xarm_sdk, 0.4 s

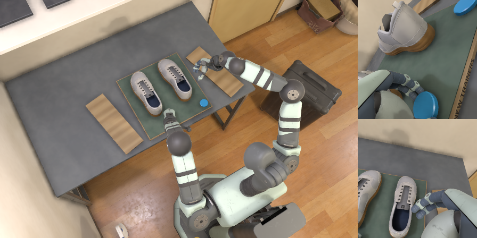R 582 -109 1043, -11 56 -82, 87 -34 -35, 44, tips 13 11 104, 20 67 105, 5 67 105, -9 34 55. L 528 48 785, 1 1 -100, -91 42 -1, 38, tips 13 -15 104, 20 -66 105, 5 -66 105, -9 -34 51. Base. Camera 89 365 2260, 27 -23 -94, -50 -86 6
right.set_servo_cartesian([582.3, -108.7, 1043.0, -156.9, -26.4, 57.8])
right.set_gripper_position(463)
right.move_thumb(12.8, 10.9, 104.2)
right.move_index(19.8, 67.4, 105.0)
right.move_middle(5.4, 67.5, 105.0)
right.move_ring(-8.5, 33.8, 55.2)
left.set_servo_cartesian([528.4, 48.1, 785.0, -179.6, 0.6, -115.0])
left.set_gripper_position(405)
left.move_thumb(13.3, -14.6, 104.2)
left.move_index(19.8, -65.7, 105.1)
left.move_middle(5.0, -65.6, 104.6)
left.move_ring(-8.8, -33.6, 51.3)
base.move(0.0, 0.0, 0.0)

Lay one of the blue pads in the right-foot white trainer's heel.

right.set_servo_cartesian([582.1, -108.6, 1043.3, -156.9, -26.4, 57.8])
right.move_thumb(12.9, 10.8, 104.1)
right.move_index(19.8, 67.5, 105.0)
right.move_middle(5.6, 67.1, 105.1)
right.move_ring(-8.6, 34.5, 55.7)
left.set_servo_cartesian([528.0, 48.4, 792.1, -179.4, 0.4, -114.7])
left.set_gripper_position(248)
left.move_thumb(13.3, -24.3, 103.1)
left.move_index(19.5, -62.1, 104.7)
left.move_middle(5.0, -58.1, 103.4)
left.move_ring(-8.8, -34.6, 48.7)
